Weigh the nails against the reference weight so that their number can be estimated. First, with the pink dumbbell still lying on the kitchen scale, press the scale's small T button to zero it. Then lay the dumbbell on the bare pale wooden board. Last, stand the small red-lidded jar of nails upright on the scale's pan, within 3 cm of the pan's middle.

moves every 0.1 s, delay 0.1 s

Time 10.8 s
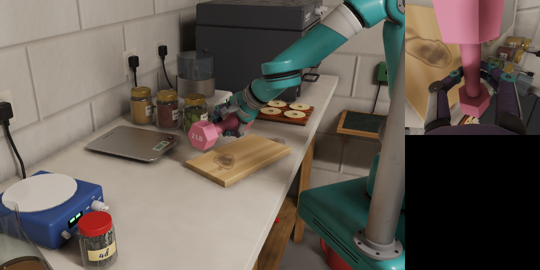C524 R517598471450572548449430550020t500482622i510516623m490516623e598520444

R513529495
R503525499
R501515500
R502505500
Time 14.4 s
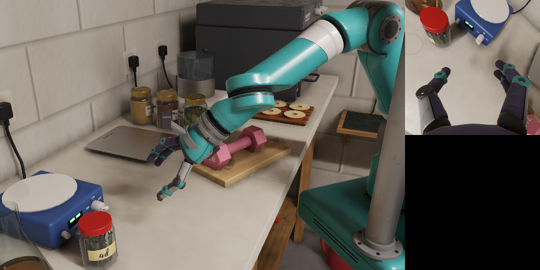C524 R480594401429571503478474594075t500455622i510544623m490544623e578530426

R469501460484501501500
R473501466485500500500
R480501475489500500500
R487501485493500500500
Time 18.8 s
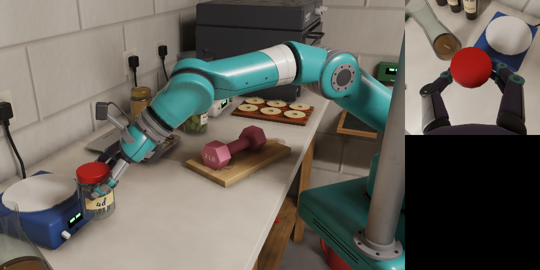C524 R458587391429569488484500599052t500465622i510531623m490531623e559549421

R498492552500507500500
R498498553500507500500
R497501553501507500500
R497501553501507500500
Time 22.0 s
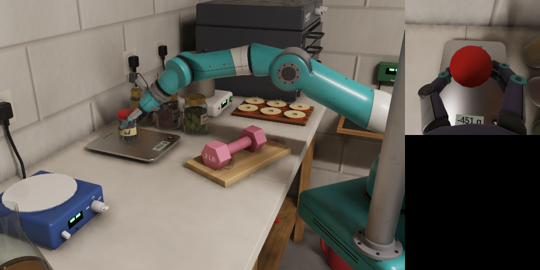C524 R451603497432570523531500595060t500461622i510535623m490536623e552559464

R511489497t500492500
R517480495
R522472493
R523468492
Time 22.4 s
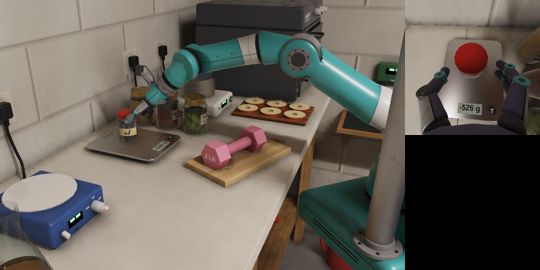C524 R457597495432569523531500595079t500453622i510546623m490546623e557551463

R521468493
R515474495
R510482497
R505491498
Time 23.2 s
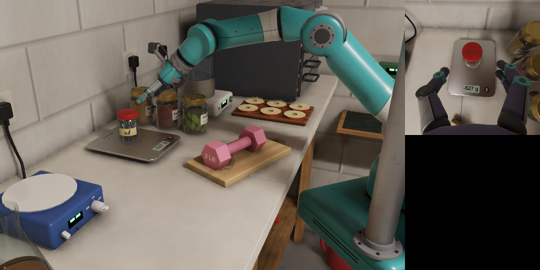C524 R466583492432570523531500595080t500452622i510546623m490547623e567538459

hold
R499500501
hold
hold
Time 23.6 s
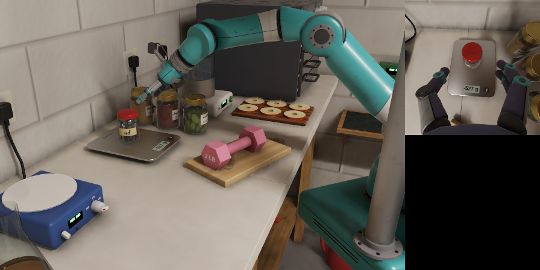C524 R465583493432570523531500595080t500452622i510546623m490547623e566538459

hold
hold
hold
hold
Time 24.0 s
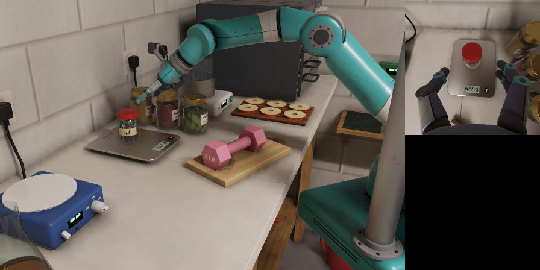C524 R465583493432570523531500595080t500452622i510546623m490547623e566538460

hold
hold
hold
hold
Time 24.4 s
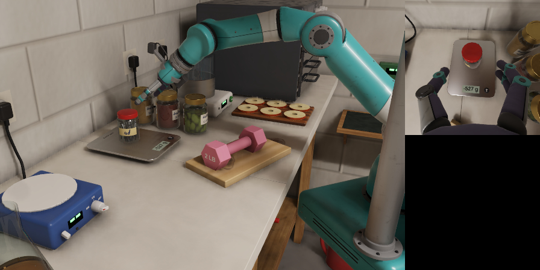C524 R465583493432570523531500595080t500452622i510546623m490547623e566538460

hold
hold
hold
hold
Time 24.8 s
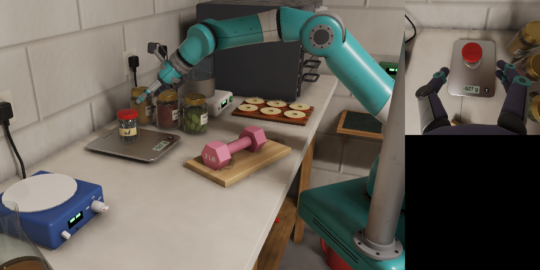C524 R465583493432570523531500595080t500452622i510546623m490547623e566538460

hold
hold
hold
hold
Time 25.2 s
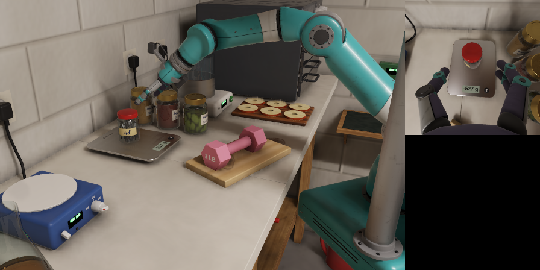C524 R465583493432570523531500595080t500452622i510546623m490547623e566538460

done
